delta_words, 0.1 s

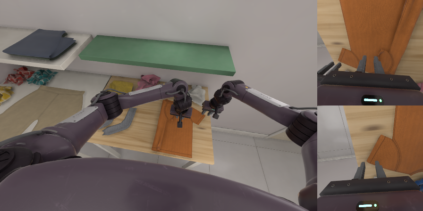R 319 686 393, -6 99 10, -98 -8 18, 30. L 130 632 337, 12 98 17, -96 7 27, 22. Base. Head 10 56. Camera 727, 0 83 55, 100 0 0

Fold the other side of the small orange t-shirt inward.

R right 0 L right 38 down 2 near 20 tipaway 3 cw 5 tipright 5 B500500500 E501500
